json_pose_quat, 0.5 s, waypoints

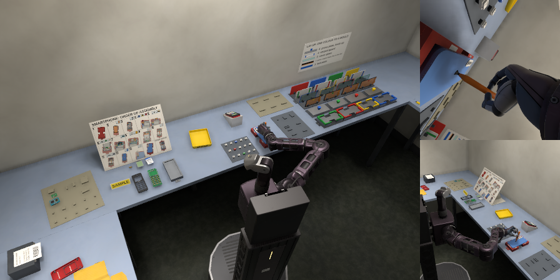R 578 -264 926, 75 -63 -17, 65 76 2, 1, tips 14 28 90, 17 46 93, 6 38 53, -9 36 47, -18 35 42. Base. Camera -716 481 2276, 67 -20 -72, -27 -96 1
{"arm": {"position": [0.578, -0.264, 0.926], "rotation": [0.608, 0.269, 0.716, -0.215], "gripper": 0.001, "thumb": [0.014, 0.028, 0.090], "index": [0.017, 0.046, 0.093], "middle": [0.006, 0.038, 0.053], "ring": [-0.009, 0.036, 0.047], "little": [-0.018, 0.035, 0.042]}, "base": [0.000, 0.000, 0.000]}

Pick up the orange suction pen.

{"arm": {"position": [0.578, -0.264, 0.933], "rotation": [0.607, 0.269, 0.716, -0.215], "gripper": 0.000, "thumb": [0.017, 0.034, 0.088], "index": [0.018, 0.038, 0.088], "middle": [0.005, 0.038, 0.053]}}
